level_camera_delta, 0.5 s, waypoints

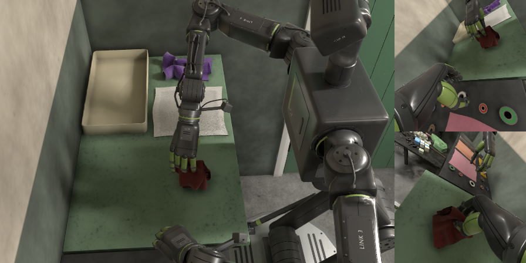R -19 1007 792, -1 100 0, -17 0 -98, 7, tips 20 37 122, 26 59 126, 4 58 126, -13 53 123, -28 86 110. L -42 977 499, -9 99 14, 55 17 -82, 50, tips 15 -14 125, 21 -79 126, 4 -80 126, -12 -80 122, -28 -81 110. Base. Camera 1959, 0 74 68, 100 0 0

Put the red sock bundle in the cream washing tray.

R483425541500521500493t500531485i494479491m502486494r501499498l500500500 L500500500499500499501t500500500i500500500m500500500r500500500l500500500 B500500500
